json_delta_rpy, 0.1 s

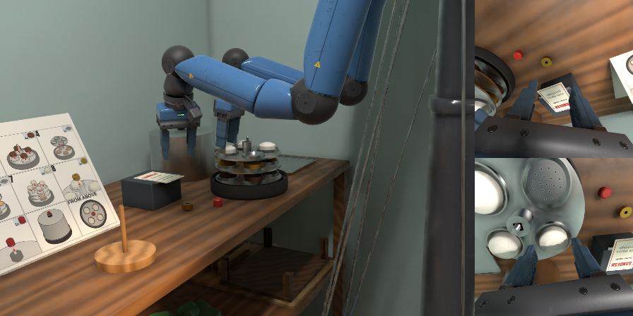R 465 -129 149, 17 -3 -99, 18 98 0, 57. L 518 95 163, 17 -22 -96, 81 59 0, 52. Base. Camera 55 1144 398, 28 -94 -22, -96 -28 -4

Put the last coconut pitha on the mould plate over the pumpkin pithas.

{"right": {"position": {"x": -2.7, "y": -14.2, "z": 9.9}, "rotation": {"roll": 0.0, "pitch": 0.5, "yaw": -0.3}}}
